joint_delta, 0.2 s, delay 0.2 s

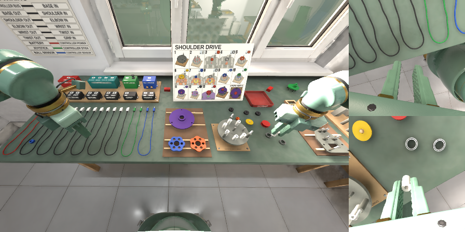R joints 115 80 -108 114 -122 98 26, 452 -411 96, 0 0 -100, -38 -93 0, 14. L joints 106 73 -86 130 -125 114 -11, 416 304 158, 0 1 -100, -52 -85 0, 20. Torso joints 189. Base. Head 0 51. Camera 212 0 494, 63 0 -78, 0 -100 0

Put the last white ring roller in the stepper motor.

R484370546519515519636497 L501500501501501500500500
